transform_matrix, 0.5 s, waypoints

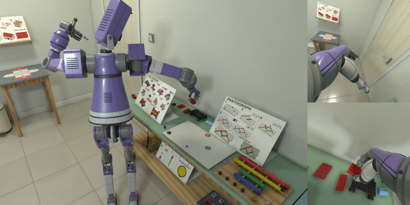R 243 -637 110, 6 10 -99, 39 -92 -7, 26, tips 14 27 124, 24 68 125, 6 68 125, -10 43 56. L 530 226 581, 41 -64 -65, -81 -58 6, 96, tips 15 12 123, 21 -106 124, 4 -106 125, -13 -107 122. Base. Camera -1324 -158 981, 87 -9 -48, -10 -99 -1
right matrix: 0.918 0.392 0.061 0.243 0.385 -0.917 0.102 -0.637 0.096 -0.070 -0.993 0.110; gripper: 0.026; thumb: 0.014 0.027 0.124; index: 0.024 0.068 0.125; middle: 0.006 0.068 0.125; ring: -0.010 0.043 0.056
left matrix: 0.417 -0.810 0.413 0.530 -0.502 -0.584 -0.638 0.226 0.758 0.059 -0.650 0.581; gripper: 0.096; thumb: 0.015 0.012 0.123; index: 0.021 -0.106 0.124; middle: 0.004 -0.106 0.125; ring: -0.013 -0.107 0.122
base: 0.000 0.000 0.000

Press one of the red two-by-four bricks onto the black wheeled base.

right matrix: 0.905 0.426 -0.002 0.203 0.426 -0.905 0.006 -0.670 0.001 -0.006 -1.000 0.063; gripper: 0.011; thumb: 0.017 0.051 0.116; index: 0.022 0.056 0.122; middle: 0.005 0.055 0.121
left matrix: 0.417 -0.810 0.413 0.530 -0.503 -0.584 -0.638 0.226 0.757 0.058 -0.650 0.581
